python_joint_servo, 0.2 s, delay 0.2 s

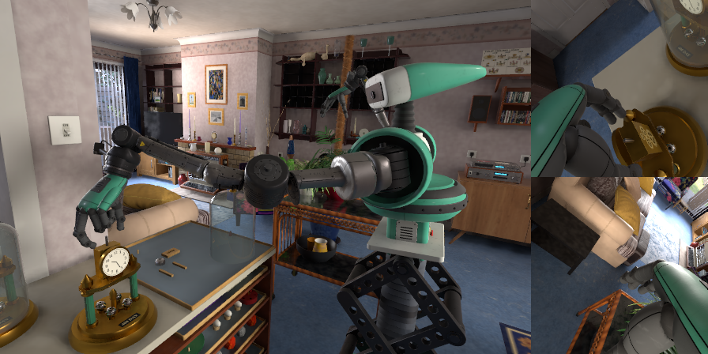R joints 95 75 -30 99 -97 115 -163, 380 -426 1322, -1 -1 -100, 100 -1 -1, 96, tips 15 -12 123, 21 106 124, 4 106 125, -13 107 122, -28 104 102. L joints 81 47 -40 39 26 -98 69, 561 603 1044, 1 -18 -98, 2 -98 18, 58, tips 15 -10 124, 24 -84 126, 7 -83 126, -10 -40 65, -22 -40 58. Torso joints 287. Base. Camera -65 957 1332, 49 -84 -22, -86 -51 4
right.servo_j([1.659, 1.312, -0.529, 1.721, -1.686, 2.014, -2.840])
right.gripper.move(0.096)
right.move_thumb(0.015, -0.012, 0.123)
right.move_index(0.021, 0.106, 0.124)
right.move_middle(0.004, 0.106, 0.125)
right.move_ring(-0.013, 0.107, 0.122)
right.move_little(-0.028, 0.104, 0.102)
left.servo_j([1.419, 0.814, -0.699, 0.689, 0.460, -1.704, 1.204])
left.gripper.move(0.058)
left.move_thumb(0.015, -0.010, 0.124)
left.move_index(0.024, -0.084, 0.126)
left.move_middle(0.007, -0.083, 0.126)
left.move_ring(-0.010, -0.040, 0.065)
left.move_little(-0.022, -0.040, 0.058)
torso.move(0.287)
base.move(0.000, 0.000, 0.000)

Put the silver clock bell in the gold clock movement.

left.servo_j([1.445, 0.808, -0.702, 0.676, 0.450, -1.716, 1.191])
left.gripper.move(0.059)
left.move_index(0.024, -0.083, 0.126)
left.move_ring(-0.010, -0.041, 0.066)
left.move_little(-0.021, -0.039, 0.060)
